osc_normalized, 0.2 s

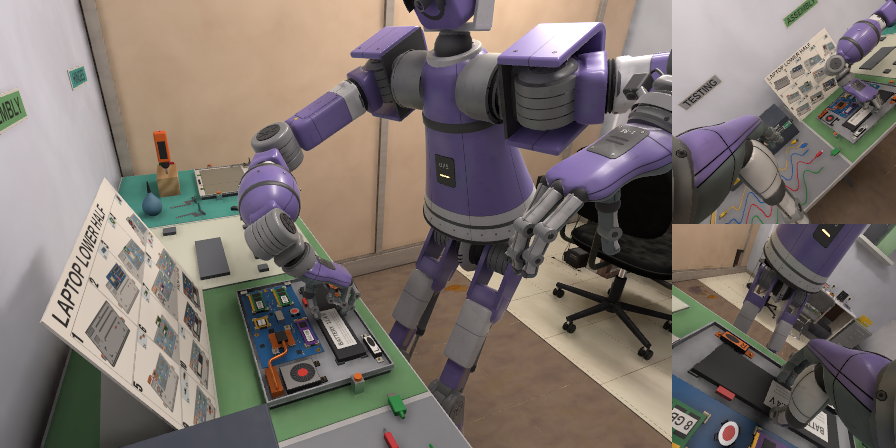R 369 9 32, -1 1 -100, -96 29 1, 37, tips 14 21 124, 24 71 125, 7 74 125, -10 43 56. L 324 381 316, 0 0 -100, -90 44 0, 96, tips 15 12 123, 21 -106 124, 4 -106 125, -13 -107 122. Base. Camera 750 538 528, -54 -72 -43, -80 60 -1

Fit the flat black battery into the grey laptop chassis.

[0.000, 0.000, -0.032, 0.000, 0.000, 0.000, 0.54, 0.000, 0.000, 0.000, 0.000, 0.000, 0.000, 0.000, 0.000, 0.000, 0.000, 0.000, 0.000, 0.000, 0.000, 0.000, 0.000, 0.000, 0.000, -1.00, 0.000, 0.000, 0.000, 0.000, 0.000, 0.000, 0.000, 0.000, 0.000, 0.000, 0.000, 0.000, 0.000, 0.000, 0.000]
